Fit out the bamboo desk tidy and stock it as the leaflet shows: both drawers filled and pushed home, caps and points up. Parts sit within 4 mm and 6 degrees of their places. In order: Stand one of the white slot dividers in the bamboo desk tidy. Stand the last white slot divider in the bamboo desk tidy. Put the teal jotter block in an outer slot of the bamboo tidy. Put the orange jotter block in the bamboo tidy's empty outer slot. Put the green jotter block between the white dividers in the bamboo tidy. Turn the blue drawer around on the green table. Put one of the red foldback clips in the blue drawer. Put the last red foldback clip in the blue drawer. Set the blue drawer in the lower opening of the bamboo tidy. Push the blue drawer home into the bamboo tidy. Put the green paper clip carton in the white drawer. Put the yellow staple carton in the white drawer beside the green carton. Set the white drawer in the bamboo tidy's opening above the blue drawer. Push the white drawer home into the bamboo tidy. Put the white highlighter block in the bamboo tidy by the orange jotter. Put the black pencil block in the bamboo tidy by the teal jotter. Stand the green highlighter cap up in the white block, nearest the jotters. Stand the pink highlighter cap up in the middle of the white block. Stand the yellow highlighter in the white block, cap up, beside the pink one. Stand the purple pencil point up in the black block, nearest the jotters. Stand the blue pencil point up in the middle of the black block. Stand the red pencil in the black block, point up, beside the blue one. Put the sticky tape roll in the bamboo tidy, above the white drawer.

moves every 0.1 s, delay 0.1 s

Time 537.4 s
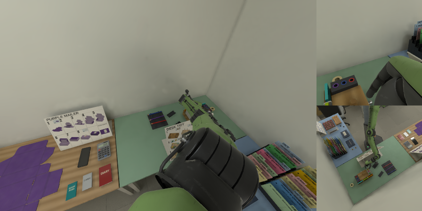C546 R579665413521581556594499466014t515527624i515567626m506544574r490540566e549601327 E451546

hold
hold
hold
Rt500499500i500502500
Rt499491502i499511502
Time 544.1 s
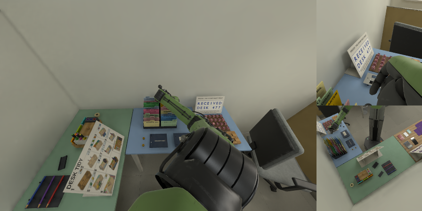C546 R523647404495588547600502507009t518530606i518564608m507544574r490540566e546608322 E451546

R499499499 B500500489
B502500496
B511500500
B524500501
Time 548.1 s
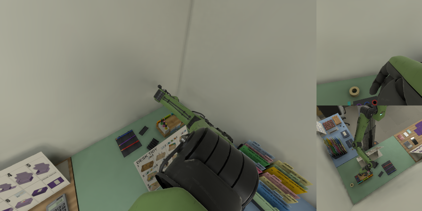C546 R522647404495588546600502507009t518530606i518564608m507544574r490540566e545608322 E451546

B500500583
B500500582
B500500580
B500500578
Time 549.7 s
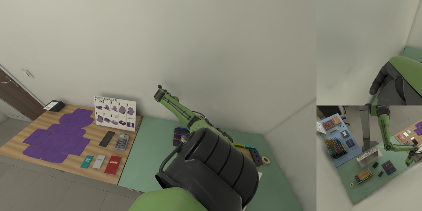C546 R523647404495588546600502507009t518530606i518564608m507544574r490540566e544608323 E451546

R501500500 B500500523
B500500517
B500500511
B500500506
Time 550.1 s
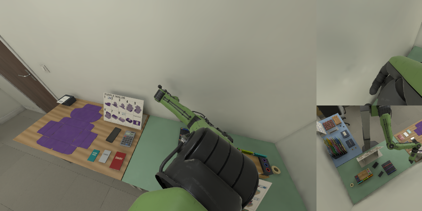C546 R523647404495588546600502507009t518530606i518564608m507544574r490540566e546608322 E451546

hold
R500500499
hold
hold
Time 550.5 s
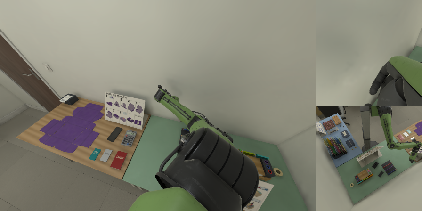C546 R523647404495588546600502507009t518530606i518564608m507544574r490540566e546608322 E451546

R500502500500499500500
R503511500498495498500
R506523499495489496500
R511538496493483494500
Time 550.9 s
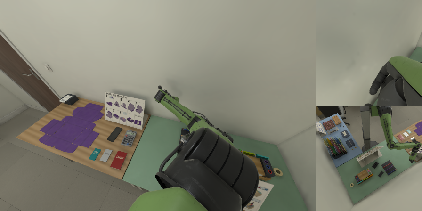C546 R524649404495589545599501510009t518530606i518564608m507544574r490540566e547608321 E451546

R515549492491478493500
R519552488491476492500
R521550485491476492500
R522548482491476492500
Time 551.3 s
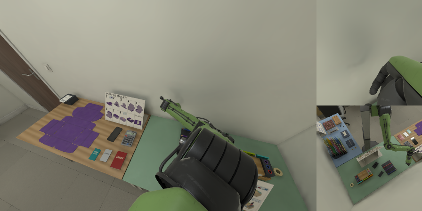C546 R530669400493595531591494540009t518530606i518564608m507544574r490540566e552611315 E451546

R523545479491476492500
R526543475491477492500
R528541472491478493500
R529538470492478493500
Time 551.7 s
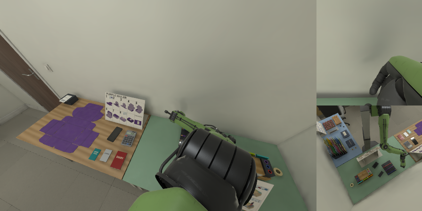C546 R541689391496599515570492571009t518530606i518564608m507544574r490540566e560613307 E451546

R530535469492478494500
R531531467493478494500
R531527466493479494500
R525520473494484495500
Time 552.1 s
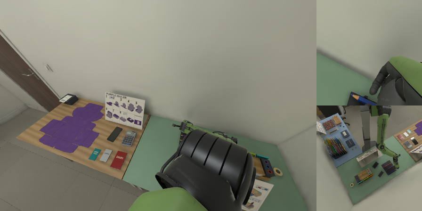C546 R554705376504600503541496591009t518530606i518564608m507544574r490540566e567612299 E451546

R516513482497490497500
R508506491498495499500
hold
R500500499
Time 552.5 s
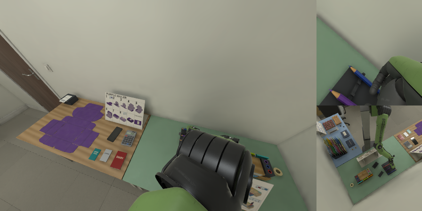C546 R563711368508600498524500597009t518530606i518564608m507544574r490540566e571612295 E451546

hold
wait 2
R500500500
R501500500500501500500
hold
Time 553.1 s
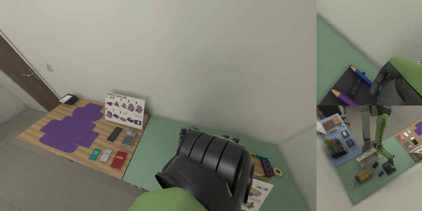C546 R563711368509600498525500597009t518530606i518564608m507544574r490540566e571611295 E451546

hold
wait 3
R501499500
hold
hold
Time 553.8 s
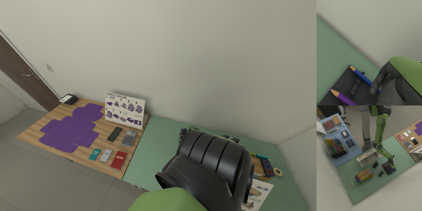C546 R563711368509600498525500597009t518530606i518564608m507544574r490540566e571611295 E451546

hold
R500502500
R500509500e500509500
R499517500e500517500
R499522500e499522500
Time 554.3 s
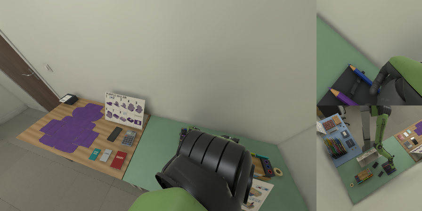C546 R563711368509600498525500597009t518530606i518564608m507544574r490540566e571613295 E451546

R500522500e499521500
R500518500e502519500
R500510500e503512500
hold
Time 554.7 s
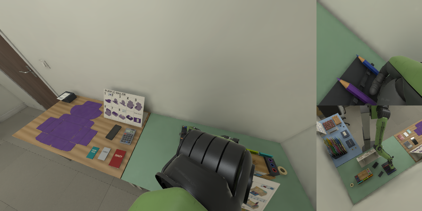C546 R563712368508600498525500597009t518530606i518564608m507544574r490540566e570612295 E451546

hold
hold
hold
hold
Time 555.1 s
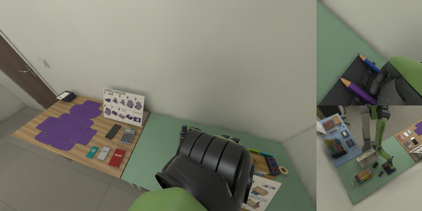C546 R563711368509600498525500597009t518530606i518564608m507544574r490540566e571611295 E451546

Rt500505500i501495500
hold
Ri501495500
Ri500495500
Rt500501500i500495500
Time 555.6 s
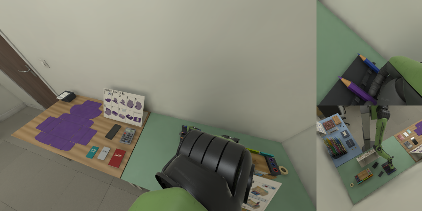C546 R563711368509600498525500597003t518534606i519560608m507544574r490540566e571611295 E451546

Ri500497500
Rt500499499i500499499m500500499r500500499
Rt500502498i500498498m500500497r500500497
hold
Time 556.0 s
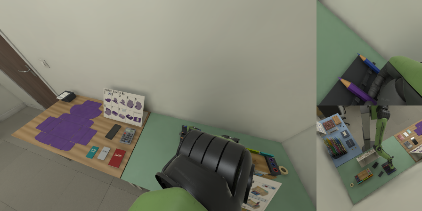C546 R563711368509600498525500597001t518534607i518557608m507544574r490540566e571611295 E451546

Rt501504499i501496499m500500497r500500497
Rm500500497r500500497
Rm500500497
Rm500500497r500500497
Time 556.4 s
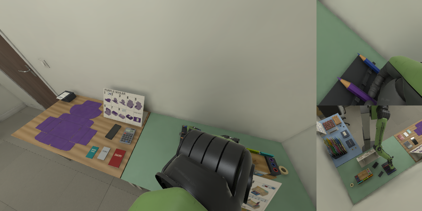C546 R563711368509600498525500597000t518535606i519556608m507544570r490540562e571611295 E451546

R500498500m500500497r500500497
R500492500m500500497e500492500
R500484500t500504498i500496498m500500497r500501498e499484500
R499481500e498482500
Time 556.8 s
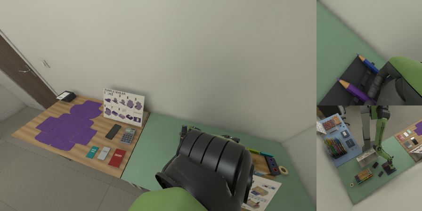C546 R563711367509600498526500597000t518535606i519555608m507544567r490540559e571611295 E451546

R499486500e499486500
R500493500
Rr500501499
hold
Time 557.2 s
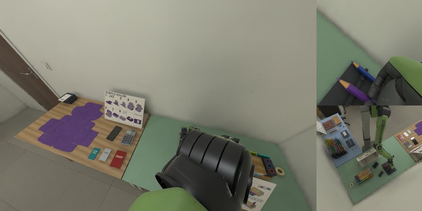C546 R563711368509600498525500597000t518535606i519555608m507544565r490541558e571611295 E451546

hold
hold
R495495509503499504500
R490490519506499508500
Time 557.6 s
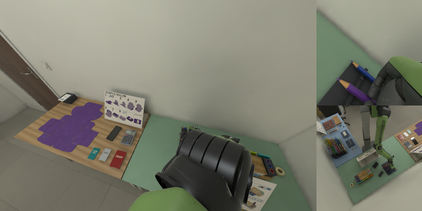C546 R563711368509600498525500597000t518535606i519555608m507544565r490542557e571611295 E451546

R484482529508498513500
R479476535510497517500
R477471535510497519500
R476468534509496520500
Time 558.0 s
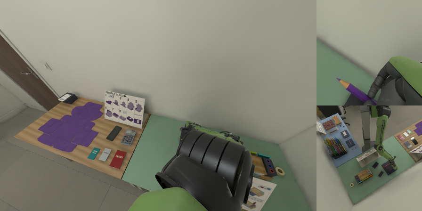C546 R556704380490599509523493597000t518535606i519555608m507544565r490542557e572608299 E451546

R476465531508495520500
R475464529507495521500
R475462526506494521500
R476460523505493521500
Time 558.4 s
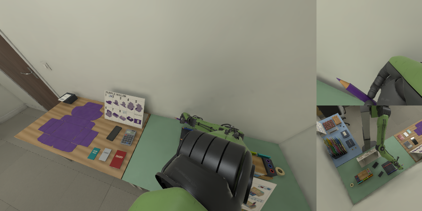C546 R544688394460589520520488597000t518535606i519555608m507544565r490542557e573603305 E451546

R477458519504492520500
R477456515503491520500
R478454511502490520500
R479453508500489520500
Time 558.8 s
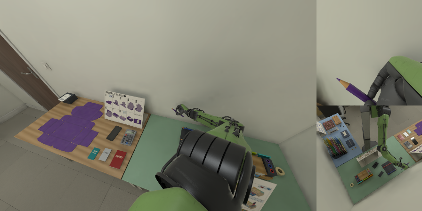C546 R532669402432571518512487598000t518535606i519555608m507544565r490542557e573598311 E451546

R481453504499489519500
R482452501498487519500
R484451497497486518500
R486450494496485517500
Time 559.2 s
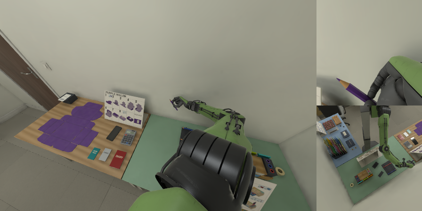C546 R523647404413549503498490599000t518535606i519555608m507544565r490542557e574591317 E451546

R489450491495484516500
R491450488493483515500
R494450485492482514500
R496453484492482512500
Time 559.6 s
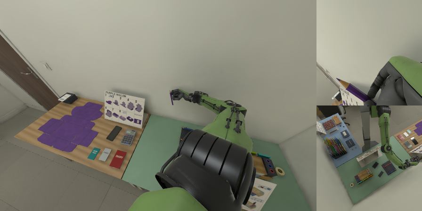C546 R518625399406526478476495597000t518535606i519556608m507544565r490542557e574584322 E451546

R498464486494486509500
R500476489496490506500
R500488494497495503500
R500496498
